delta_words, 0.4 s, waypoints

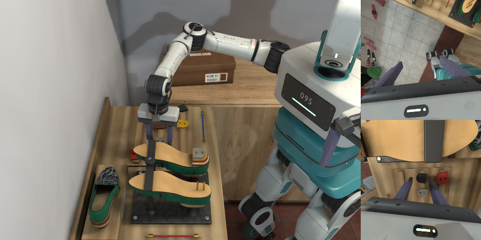R -67 907 897, 0 100 0, -98 0 18, 56. L 379 637 519, 0 100 0, -49 0 87, 128. Camera 1857, 0 66 75, 100 0 0

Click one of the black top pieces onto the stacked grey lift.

R left 1 down 35 near 1 tipaway 0 L right 0
